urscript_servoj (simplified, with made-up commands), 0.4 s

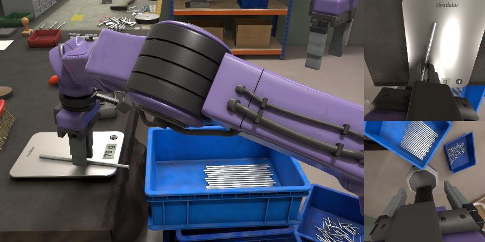R joints 140 38 74 118 99 106 -140, 349 -85 963, 0 0 -100, 0 -100 0, 94. L joints 116 33 40 64 -34 -81 73, 642 337 780, 7 5 -100, 56 -83 0, 20. Torso joints 567. Camera 74 626 1216, 60 -62 -50, -72 -69 0
right: servoj([2.4516, 0.6567, 1.2889, 2.0632, 1.7197, 1.8459, -2.4395])
right: rq_move(0)
left: servoj([2.0300, 0.5719, 0.7002, 1.1095, -0.5935, -1.4211, 1.2804])
left: rq_move(201)
set_torso([0.567])

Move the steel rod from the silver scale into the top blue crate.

left: servoj([2.0214, 0.5690, 0.6983, 1.1061, -0.5971, -1.4088, 1.2758])
